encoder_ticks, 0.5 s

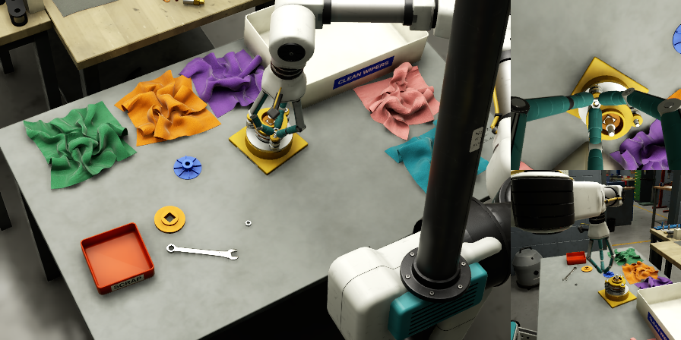R joints 104 36 -97 96 -94 83 -138, 588 -87 125, 8 -2 -100, 95 31 7, 7, tips 0 -10 199, 8 5 199, -9 5 199. Torso joints 195. Base. Camera -283 482 1468, 49 -30 -82, -45 -89 6
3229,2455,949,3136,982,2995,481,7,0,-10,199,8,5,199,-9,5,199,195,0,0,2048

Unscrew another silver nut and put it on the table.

3227,2419,955,3217,990,3010,877,0,0,-5,198,4,1,197,-5,1,197,195,0,0,2048
